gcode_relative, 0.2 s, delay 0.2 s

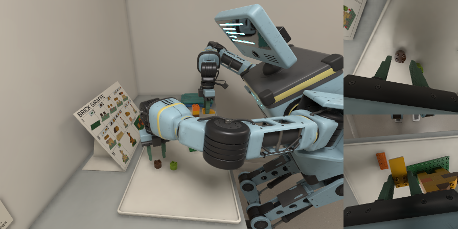R 385 -109 129, 1 1 -100, -17 99 0, 30. L 593 192 60, -1 -1 -100, -93 -37 1, 44. Base. Camera 441 766 531, 13 -89 -44, -99 -12 -5

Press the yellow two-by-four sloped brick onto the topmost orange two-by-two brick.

T1 G91 G1 X9.3 Y11.0 Z36.8 A-0.1 B-0.1 C22.0 S19.7
